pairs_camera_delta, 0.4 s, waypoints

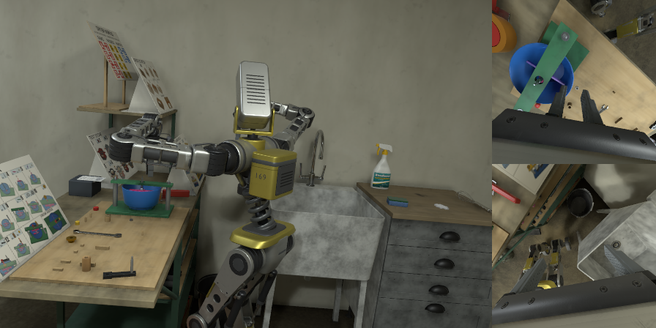R -7 -108 1934, -9 98 20, 56 -12 82, 110. L -390 36 1554, -8 98 20, 41 22 -89, 28. Base. Camera 580, 9 -98 -20

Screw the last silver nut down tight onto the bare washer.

R: position x=+0 y=+0 z=+0 | L: position x=-20 y=+15 z=-18 rotation rx=+2.6 ry=-29.6 rz=-5.9 | base forward=+0 left=+0 turn_left=+0.0
